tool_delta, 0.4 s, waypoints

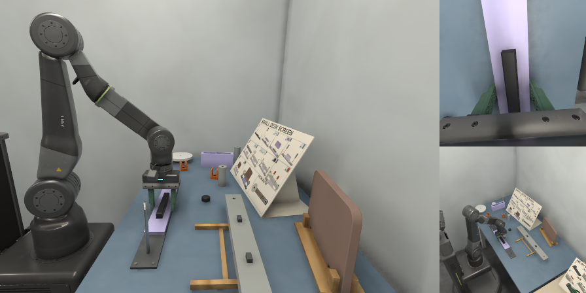R -176 386 676, 0 100 0, -100 0 -6, 55. Base. Camera 405, 1 25 97, 100 -3 0

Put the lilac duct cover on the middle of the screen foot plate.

R500500501500500500515 B500500499
